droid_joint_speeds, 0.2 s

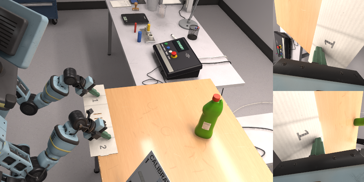R joints 54 2 -17 115 -3 -96 106, 588 -160 18, 68 1 -74, 74 1 68, 0. L joints 50 -11 -11 116 -15 -94 96, 580 150 18, 68 1 -73, -73 -2 -68, 0. Torso joints 351. Base. Camera 415 -1038 1154, 23 70 -67, 97 -24 8

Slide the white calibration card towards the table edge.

[0.04, -0.01, 0.01, 0.01, 0.01, -0.05, -0.01, 1.00, 0.05, -0.01, 0.01, 0.01, -0.01, -0.06, -0.01, 1.00, 0.000, 0.000, 0.000, 0.00]
